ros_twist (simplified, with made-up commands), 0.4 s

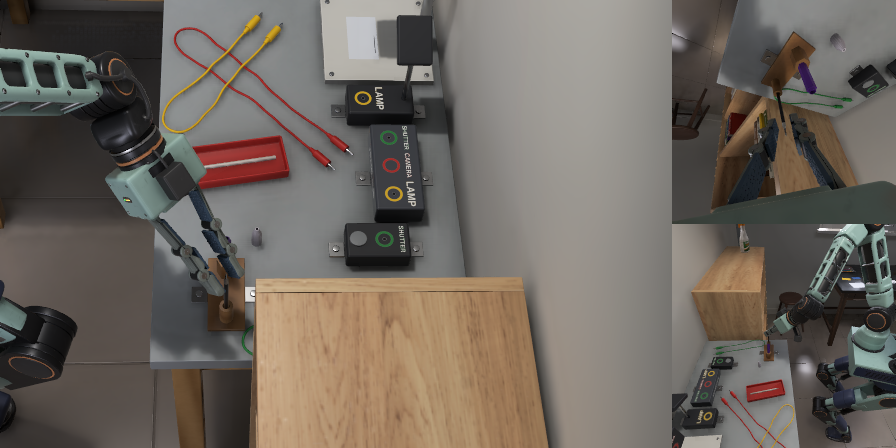R 490 99 118, 61 -28 -74, 42 91 0, 23. Camera 719 -549 1356, -7 52 -85, 96 27 8

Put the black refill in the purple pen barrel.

twist: {linear: {x: 0.001, y: 0.000, z: 0.000}, angular: {x: 0.00, y: 0.00, z: 0.00}}
gripper: {position: 0.006}
